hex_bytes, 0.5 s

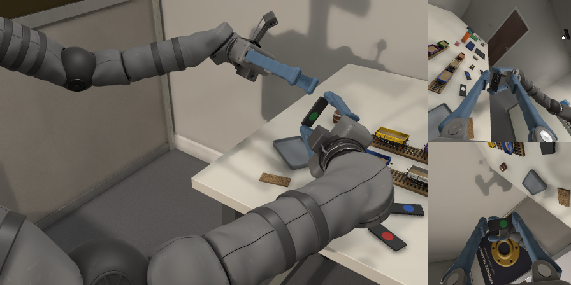R 180 382 665, 3 12 99, -52 85 -9, 61. L 151 338 734, 60 3 -80, -65 -57 -51, 47. Camera 551, -2 54 84, 100 4 0

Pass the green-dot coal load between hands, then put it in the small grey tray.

7C17A580E9C27679C48687CC7EF8C47988458419EB
